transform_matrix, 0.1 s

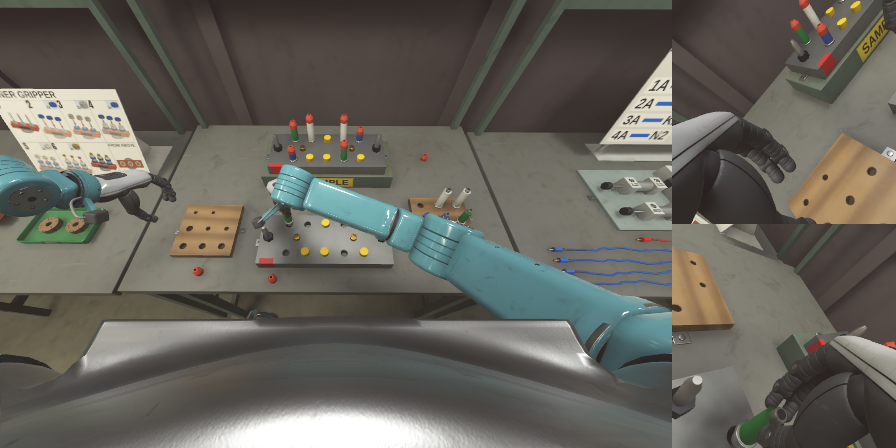R 442 141 117, 0 0 -100, 87 49 0, 13, tips 16 31 124, 24 60 125, 6 59 125. L 402 420 192, 0 0 -100, -97 23 0, 45, tips 15 -16 124, 24 -77 125, 7 -77 125. Base. Head 0 60. Camera 97 1 635, 50 0 -87, 0 -100 0
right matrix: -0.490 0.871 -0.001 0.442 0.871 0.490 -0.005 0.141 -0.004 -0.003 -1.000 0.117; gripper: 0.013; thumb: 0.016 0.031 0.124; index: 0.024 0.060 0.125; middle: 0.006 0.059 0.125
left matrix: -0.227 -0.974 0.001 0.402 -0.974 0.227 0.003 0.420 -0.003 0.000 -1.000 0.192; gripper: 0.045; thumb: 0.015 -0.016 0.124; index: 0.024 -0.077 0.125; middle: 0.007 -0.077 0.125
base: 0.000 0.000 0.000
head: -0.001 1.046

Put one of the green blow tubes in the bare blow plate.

right matrix: -0.494 0.869 0.001 0.442 0.869 0.494 0.003 0.142 0.002 0.002 -1.000 0.113; gripper: 0.001; thumb: 0.017 0.047 0.119; index: 0.023 0.052 0.123; middle: 0.006 0.052 0.122
left matrix: -0.228 -0.974 0.002 0.402 -0.974 0.228 0.003 0.420 -0.003 -0.001 -1.000 0.192; thumb: 0.015 -0.017 0.124; middle: 0.006 -0.077 0.125
